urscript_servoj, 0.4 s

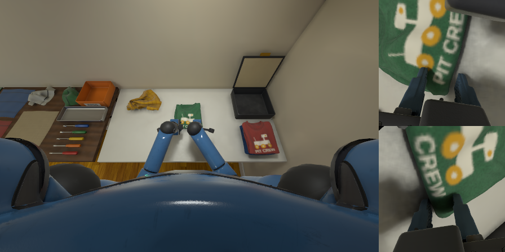R joints -33 -1 102 -25 -82 -55, 483 -64 27, 49 -18 -85, 86 0 50, 34. L joints -20 -7 109 0 -71 -73, 484 71 28, 49 -17 -85, -87 0 -50, 43. Torso joints 670. Base. Head 0 63. Camera 93 0 796, 46 0 -89, 0 -100 0
servoj([-0.5763, -0.0177, 1.7881, -0.4350, -1.4262, -0.9618]) # right
rq_move(164) # right
servoj([-0.3459, -0.1171, 1.8957, -0.0042, -1.2321, -1.2668]) # left
rq_move(139) # left
set_torso([0.670])
set_base([0.000, 0.000, 0.0000])
set_head([0.0025, 1.0983])

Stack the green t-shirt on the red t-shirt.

servoj([-0.5788, -0.0215, 1.7801, -0.4372, -1.4159, -0.9547]) # right
rq_move(201) # right
servoj([-0.3473, -0.1223, 1.8860, -0.0052, -1.2169, -1.2653]) # left
rq_move(195) # left
set_base([0.000, 0.000, -0.0001])
